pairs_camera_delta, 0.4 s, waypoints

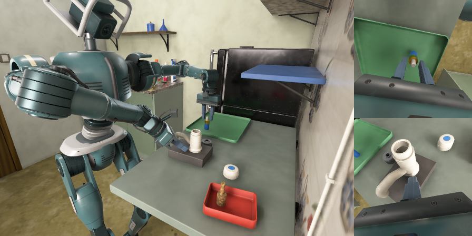R 28 113 705, 71 58 40, 23 34 -91, 0. L 156 -3 949, 0 93 36, -83 -20 52, 30. Base. Camera 1308, 0 -93 -36

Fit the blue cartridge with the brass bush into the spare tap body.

R: position x=-2 y=+15 z=+5 rotation rx=-0.2 ry=-0.6 rz=+2.0 grip=+1 | L: position x=+2 y=+3 z=+0 rotation rx=+0.0 ry=-0.1 rz=+0.1 grip=-30 | base forward=+0 left=+0 turn_left=+0.0
